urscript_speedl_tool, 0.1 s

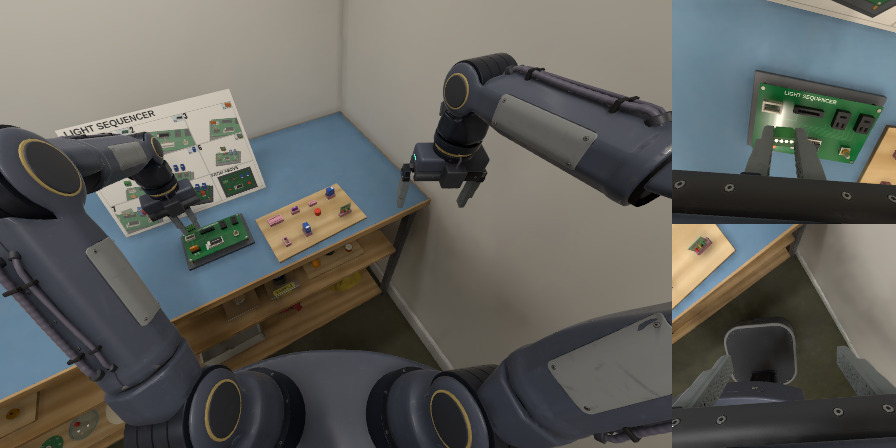R 188 400 357, 0 100 0, 100 0 1, 110. L -380 570 417, 7 99 -10, 82 0 58, 21. Camera 651, 0 80 60, 100 0 0

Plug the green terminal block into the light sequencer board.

speedl(in_tool([0.000, 0.000, 0.000, 0.00, 0.00, 0.00]), a=5) # right
rq_move(0) # right
speedl(in_tool([0.030, -0.047, 0.023, 0.01, -0.02, 0.24]), a=5) # left
rq_move(254) # left
